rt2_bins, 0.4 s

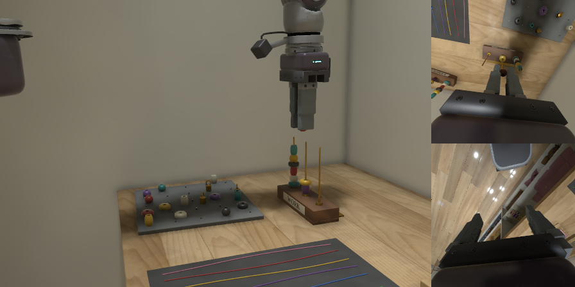R 326 -125 221, 0 0 -100, 0 100 0, 94. L 374 573 168, -1 -1 -100, -70 71 0, 17. Base. Camera 590 -124 291, -49 85 -21, 87 49 -4

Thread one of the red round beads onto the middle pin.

0 128 128 128 128 128 128 0 131 131 127 128 128 128 216 128 128 128
